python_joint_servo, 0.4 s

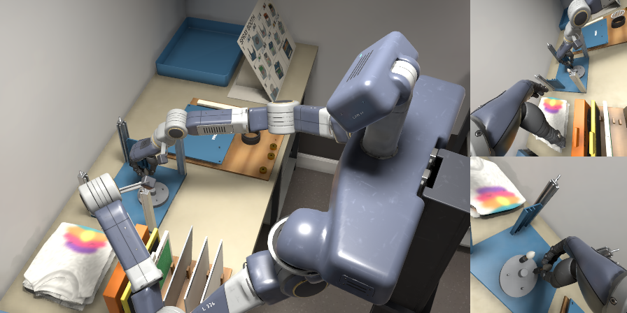R joints 12 64 -68 43 51 -47 4, 703 -84 899, 3 -5 -100, 91 41 1, 10, tips 14 32 125, 24 55 125, 7 59 125, -10 43 56, -22 42 50. L joints 41 65 -53 85 65 -84 -11, 571 189 1082, 0 0 -100, -77 63 0, 96, tips 15 12 123, 21 -106 124, 4 -106 125, -13 -107 122, -28 -104 102. Torso joints 647. Base. Camera -48 700 2055, 34 -61 -72, -88 -48 0
right.servo_j([0.216, 1.111, -1.192, 0.745, 0.888, -0.816, 0.074])
right.gripper.move(0.010)
right.move_thumb(0.014, 0.032, 0.125)
right.move_index(0.024, 0.055, 0.125)
right.move_middle(0.007, 0.059, 0.125)
right.move_ring(-0.010, 0.043, 0.056)
right.move_little(-0.022, 0.042, 0.050)
left.servo_j([0.724, 1.135, -0.927, 1.487, 1.139, -1.470, -0.199])
left.gripper.move(0.096)
left.move_thumb(0.015, 0.012, 0.123)
left.move_index(0.021, -0.106, 0.124)
left.move_middle(0.004, -0.106, 0.125)
left.move_ring(-0.013, -0.107, 0.122)
left.move_little(-0.028, -0.104, 0.102)
torso.move(0.647)
base.move(0.000, 0.000, 0.000)

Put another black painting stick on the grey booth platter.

right.servo_j([0.225, 1.105, -1.193, 0.761, 0.879, -0.811, 0.081])
right.gripper.move(0.000)
right.move_thumb(0.014, 0.042, 0.122)
right.move_index(0.024, 0.053, 0.125)
right.move_middle(0.006, 0.052, 0.122)
right.move_ring(-0.011, 0.042, 0.056)
right.move_little(-0.021, 0.041, 0.051)
